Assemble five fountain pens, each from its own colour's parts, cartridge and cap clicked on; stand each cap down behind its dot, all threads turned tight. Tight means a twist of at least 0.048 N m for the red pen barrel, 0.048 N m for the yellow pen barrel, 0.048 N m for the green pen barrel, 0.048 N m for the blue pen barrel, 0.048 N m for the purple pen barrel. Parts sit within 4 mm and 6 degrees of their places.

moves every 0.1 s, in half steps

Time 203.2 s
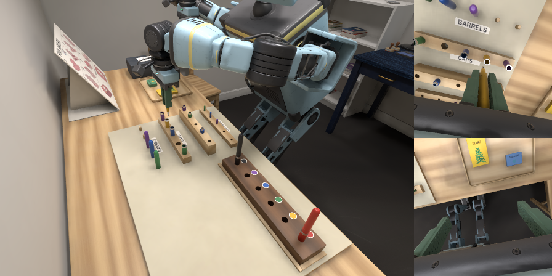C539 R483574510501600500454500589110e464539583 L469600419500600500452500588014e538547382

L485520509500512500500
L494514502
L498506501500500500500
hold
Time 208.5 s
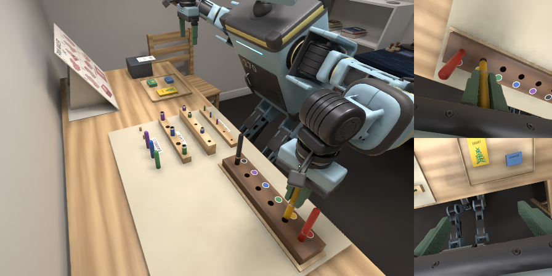C539 R483574510501600500454501589110e464539583 L551603327500600500439500579014e619563360

hold
L500506500
L500518500
L500528500
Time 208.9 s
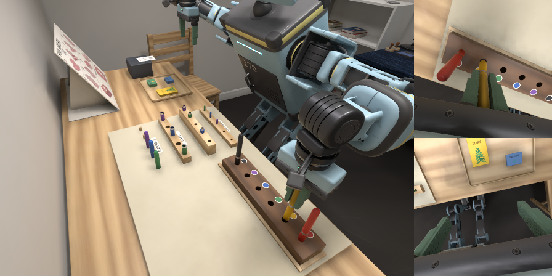C539 R483574510501600500454501589110e464539583 L551605327500600500439500579014e619563360

L498534501
L500532500
L500526500
L500516500
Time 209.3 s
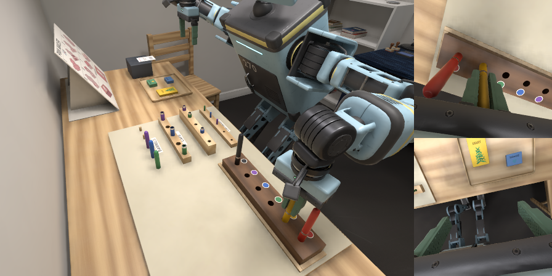C539 R483574510501600500454501589110e464539583 L551611327500600500439500579014e620565360

L500508500
hold
hold
L500502500500500500510
hold
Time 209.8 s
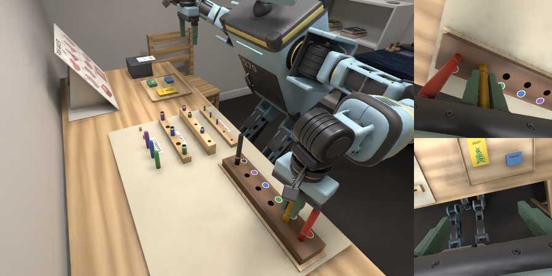C539 R483574511501600500454501589110e464539583 L551612327500600500439500579014e620565360

hold
hold
L506494505
L518486514
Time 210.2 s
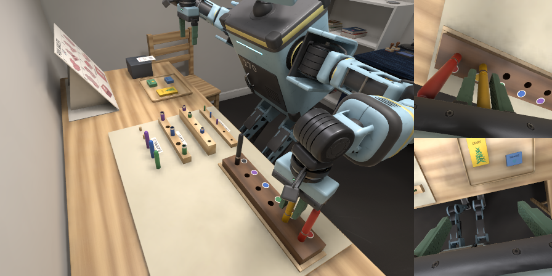C539 R483574510501600500454501589110e464539583 L551612328500600500439500579024e620565360

L532474528
L543466546
L528468566500502500500
L496480584502506499500
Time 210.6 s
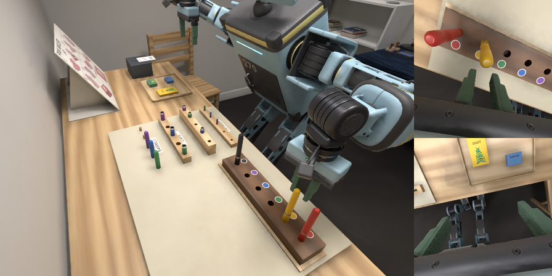C539 R483574510501600500454501589110e464539583 L558606337499600499439500579024e629567363

L467492596502510499500
L453498599502512499500
L450502602502510499500
L450502602502510499500
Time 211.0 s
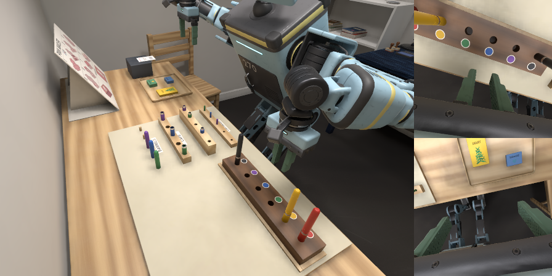C539 R483574510501600500454500589110e464539583 L549605358500600499445501584024e624565362

Re500500500 L450500599501510502500e448476485
L450500599501510502500
L450500599501510502500
L450504602502510499500
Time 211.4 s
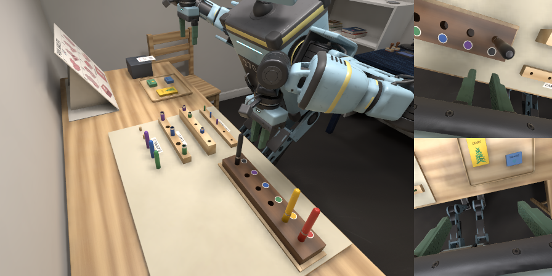C539 R483574510501600500454500589110e464539583 L538605380500600499452501588024e611560358

L450504599e408468492
L450506599503502500500e403468499
L450506599e398472505
L450506599e390474514
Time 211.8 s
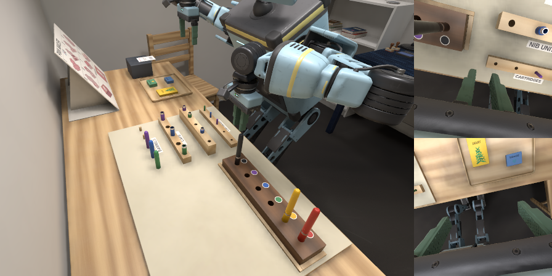C539 R483574510501600500454500589110e464539583 L527606401500600500454500589024e590554357

L448508600e387476521
L449508597e388478531
L450506599e389476540
L450506599
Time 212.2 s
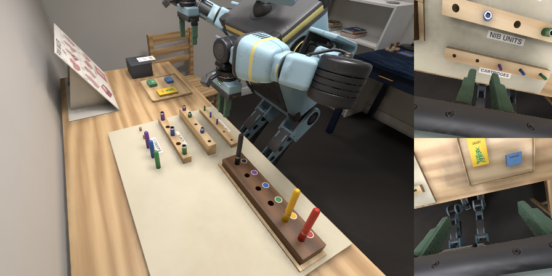C539 R483574510501600500454500589110e464539583 L516608422500600500454500589024e566548364

L450508599
L450508599
L454510591e413490564
L461512578
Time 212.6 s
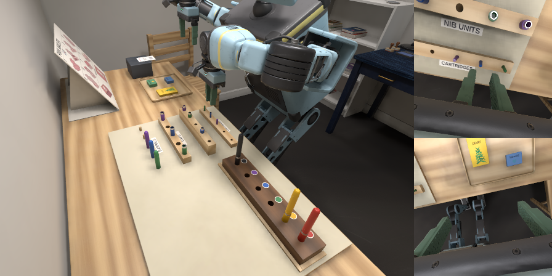C539 R483574510501600500454500589110e464539583 L505610443500600500454500589024e544546377

L471518555
L485528529
L495526509502500499500
L500514503
